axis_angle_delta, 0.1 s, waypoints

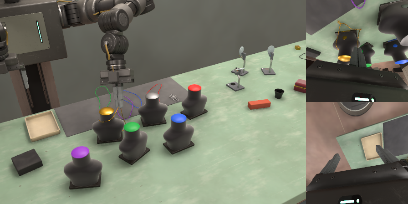R 449 -82 153, 0 0 -100, 0 100 0, 110. L 664 260 109, 46 -16 -88, 56 82 14, 0. Camera 1556 20 684, -79 32 -53, 40 92 -3

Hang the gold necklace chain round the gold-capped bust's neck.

right position: 0.0 -0.1 0.0
left position: -0.8 -0.5 0.1; rotation: -0.40 0.42 0.81 4.7; gripper: 0.0
